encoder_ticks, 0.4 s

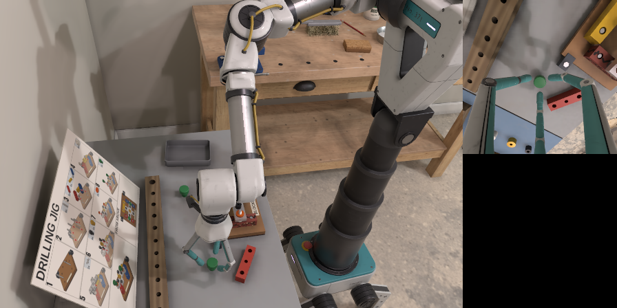R joints 83 -7 -123 74 92 -57 -97, 536 159 42, 0 0 -100, -100 0 0, 41, tips 0 -27 199, 23 13 199, -23 13 199. Torso joints 495. Camera 660 639 944, -21 -67 -72, -97 25 5
2997,1966,650,2891,3092,1396,944,41,0,-27,199,23,13,199,-23,13,199,495

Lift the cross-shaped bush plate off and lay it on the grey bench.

3097,2088,629,3144,3046,1416,1075,90,0,-54,199,47,27,199,-47,27,199,496
